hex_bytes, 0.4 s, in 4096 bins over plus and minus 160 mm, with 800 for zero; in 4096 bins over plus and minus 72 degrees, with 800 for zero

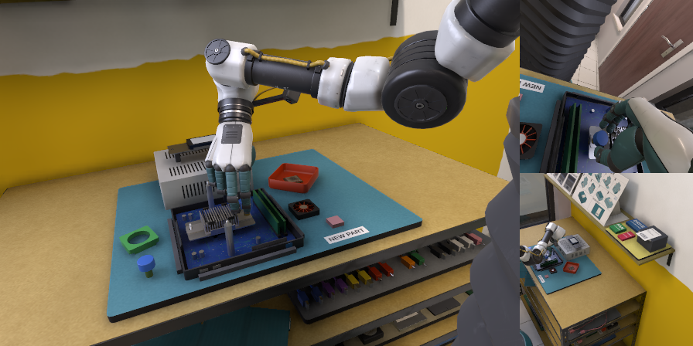R -49 286 506, -1 100 0, -12 0 -99, 29, tips 15 25 124, 24 69 126, 7 69 125, -10 40 66, -21 39 59. Base. Camera 356, -3 42 91, 100 7 0

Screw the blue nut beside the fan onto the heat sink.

8058048007F58017E6B1E8008008008008008007F47FC805800800800800800800800800800
